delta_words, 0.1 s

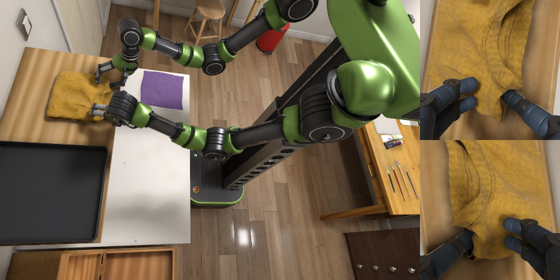R -201 870 595, -64 68 -34, -73 -68 2, 29, tips 0 -23 145, 12 23 147, -12 23 147. L -193 871 455, -67 68 30, 73 68 8, 28, tips 0 23 145, 12 -22 147, -12 -22 147. Base. Camera 2041, 23 89 40, 97 -25 0

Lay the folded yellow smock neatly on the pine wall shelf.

R left 3 up 1 tipaway 0 open 15t500487501i500505500m500505500 L left 4 up 3 open 12t500509500i500494500m500494500
